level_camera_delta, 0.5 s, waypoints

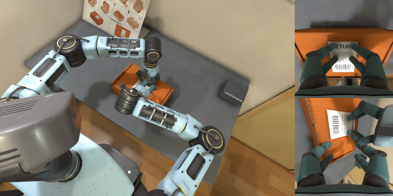R 67 652 340, 38 75 54, 43 -66 62, 56, tips 19 -37 131, 19 36 131, -19 36 131, -19 -36 131. L 74 697 442, 1 100 0, 82 0 -58, 35, tips 19 25 132, 19 -27 133, -19 -23 131, -19 22 131. Base. Camera 1564, 9 90 44, 99 -11 0

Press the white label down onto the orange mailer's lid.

R639485429463481520503t500499500i500502500m500502500r500498500 L472497457499500501467t500483498i500519497m500514499r500486499 B500500500
